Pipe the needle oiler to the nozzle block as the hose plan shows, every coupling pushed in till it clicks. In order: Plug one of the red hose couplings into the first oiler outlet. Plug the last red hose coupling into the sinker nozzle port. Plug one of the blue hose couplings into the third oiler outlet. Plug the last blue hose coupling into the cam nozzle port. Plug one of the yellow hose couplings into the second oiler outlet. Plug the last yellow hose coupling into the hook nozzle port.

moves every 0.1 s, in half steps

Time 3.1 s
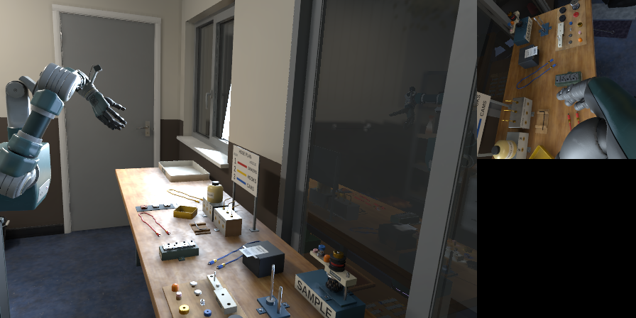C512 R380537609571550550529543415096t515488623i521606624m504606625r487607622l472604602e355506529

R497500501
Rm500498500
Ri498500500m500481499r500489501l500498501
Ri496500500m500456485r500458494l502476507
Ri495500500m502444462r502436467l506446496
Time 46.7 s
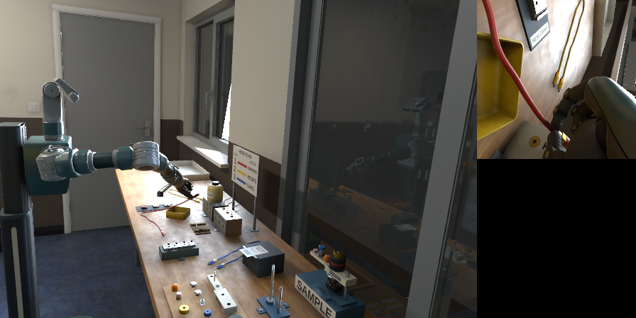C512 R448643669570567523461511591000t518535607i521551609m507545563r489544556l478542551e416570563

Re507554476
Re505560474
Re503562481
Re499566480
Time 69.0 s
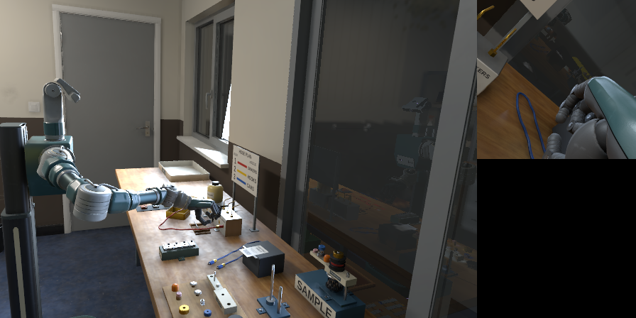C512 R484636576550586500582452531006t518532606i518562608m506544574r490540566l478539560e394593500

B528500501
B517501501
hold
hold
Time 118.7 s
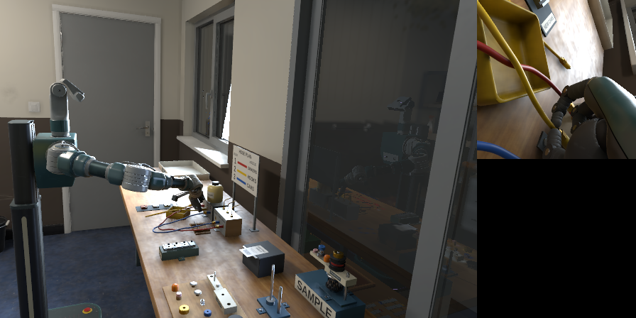C512 R460656660540589523459496591000t520537607i524553608m506545563r489543556l478541551e407591564

R530496513t500512493i499489493
R523498513t499514492i498488492
R519498510t500515492i502486491
R521498509i503485491
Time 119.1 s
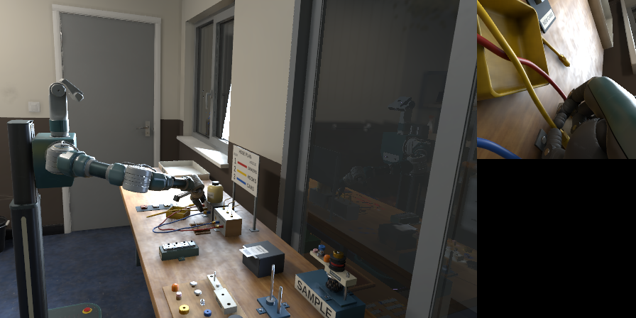C512 R461656661540589523459495591000t520537606i519554608m506545563r489543556l478541551e408593566

R522498507t500515492
R521498504
R522496503
R515494503
R506494502
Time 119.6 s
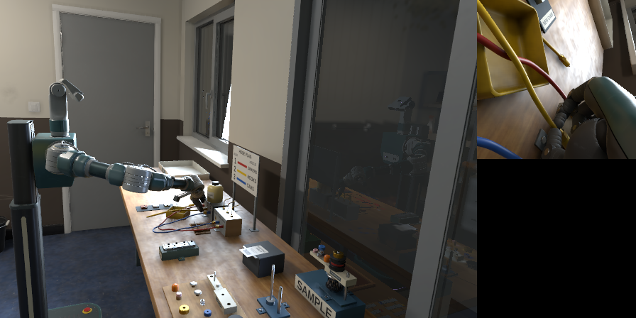C512 R461656661540589523458495591000t520537606i519554608m506545563r489543556l478541551e407593566

R498494499e498490489
R491494496e497490486
R491494496e496494488
Re497498493
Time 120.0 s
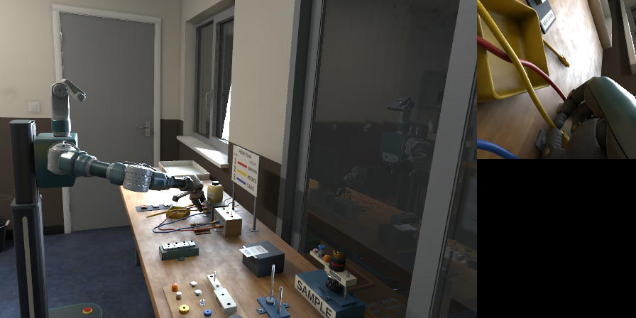C512 R460656661541588523459495591000t519538607i519554609m506545563r489543556l478541551e407591564

Rt500514492i503487491
Rt500515491i503485490
Ri503486490
Rt500510494i502491493m500500502r500499502l501500501
Rt499501498i500500497m500499506r500499504l501498506
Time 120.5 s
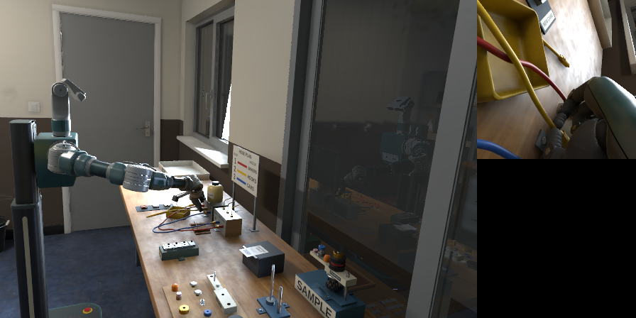C512 R460656660541588523459495591000t519538607i519554609m506545564r490542557l478541551e407591564

Rt498494501i499507499m500498507r501498508l501498505
Rt499493501i499508499m500499509r500499505l501498507
Rt499493500i499507499
Rt500497499i500503500m500501504r500500502
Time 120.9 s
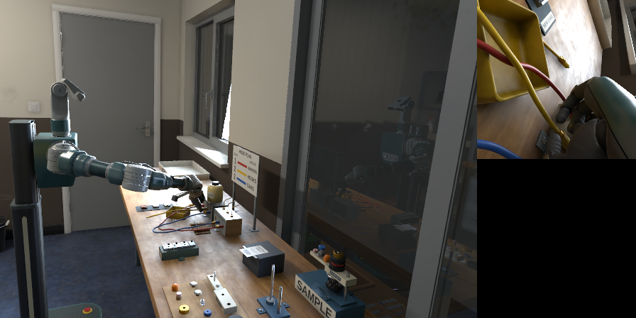C512 R459655660541588523459495591007t517531607i518563608m506543573r490541563l479539559e407591563

R499500502r500500502
R497498501m500500501r500500502
R493484500t500501500
R487468498r500499501
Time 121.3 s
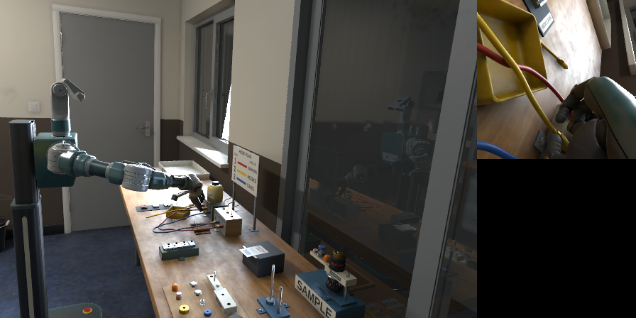C512 R459655660541588523459495591007t517531606i518563608m506543574r490541565l479539559e407590563

R477452502499500494500
R470444509497500491500r500499501e499450487
R461450527493502481500
R455462540490502475500
